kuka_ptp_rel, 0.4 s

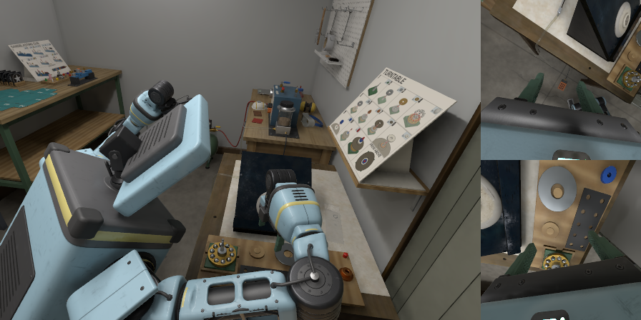R joints 144 44 -95 105 105 -94 79, 509 -206 137, -1 0 -100, -30 -95 1, 101. L joints 122 52 -38 115 93 -115 35, 484 272 280, 38 -19 -91, -42 -91 1, 65. Torso joints 261. Base. Camera 26 -569 756, 58 64 -51, 77 -63 8

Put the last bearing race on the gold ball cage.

R: PTP_REL {A1 -3.91, A2 -1.61, A3 -2.07, A4 -10.99, A5 -3.96, A6 2.03, A7 -22.20}
R: GRIP(108.4)
L: PTP_REL {A1 0.17, A2 -0.08, A3 -0.01, A4 -0.12, A5 0.03, A6 -0.10, A7 0.00}
SET_torso({t1 -0.9})
